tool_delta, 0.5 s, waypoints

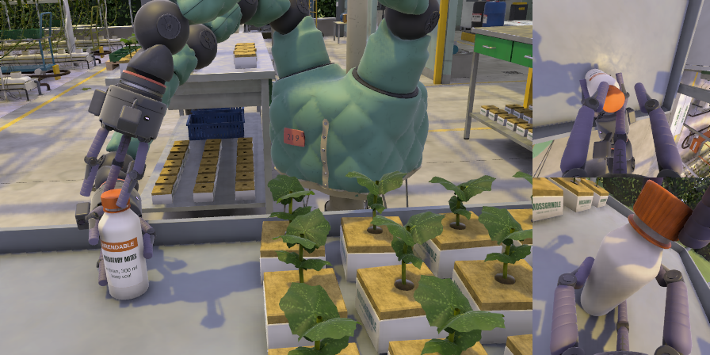R -238 368 638, 23 22 -95, -44 -85 -30, 81. L -238 264 647, -37 88 -29, -68 -47 -56, 45. Camera 434, -1 36 93, 100 4 0

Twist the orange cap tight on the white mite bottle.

R500500500499501501495 L495499500499464568492
